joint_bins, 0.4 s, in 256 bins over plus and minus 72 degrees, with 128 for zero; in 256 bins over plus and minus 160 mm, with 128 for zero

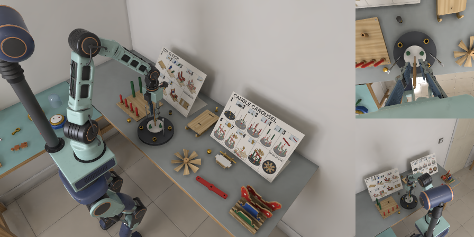R joints -27 20 -28 121 14 43 -19, 429 16 158, 0 0 -100, 15 -99 0, 28. Torso joints 390. Base. Camera -142 -784 1148, 47 50 -73, 73 -68 0

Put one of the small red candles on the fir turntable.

127 114 128 119 116 149 121 51 128 128 128 128
